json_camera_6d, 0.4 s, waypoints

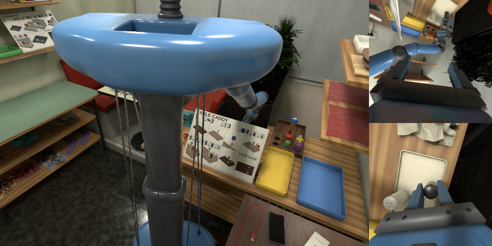R 415 5 1513, -35 76 55, 9 -56 82, 35. L 107 -285 1276, 82 54 17, 19 -55 81, 94. Base. Camera 915, 2 -83 -56
{"right": {"position": [0.415, 0.005, 1.513], "rotation": [-0.931, -0.343, -0.126, 0.095, -0.558, 0.824], "gripper": 0.035}, "left": {"position": [0.107, -0.285, 1.276], "rotation": [-0.537, 0.636, 0.554, 0.190, -0.548, 0.814], "gripper": 0.094}, "base": [0.000, 0.000, 0.000]}

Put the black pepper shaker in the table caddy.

{"right": {"position": [0.417, -0.006, 1.503], "rotation": [-0.931, -0.342, -0.125, 0.095, -0.560, 0.823], "gripper": 0.031}, "left": {"position": [0.107, -0.285, 1.275], "rotation": [-0.537, 0.636, 0.554, 0.190, -0.549, 0.814], "gripper": 0.094}, "base": [0.000, 0.000, 0.000]}
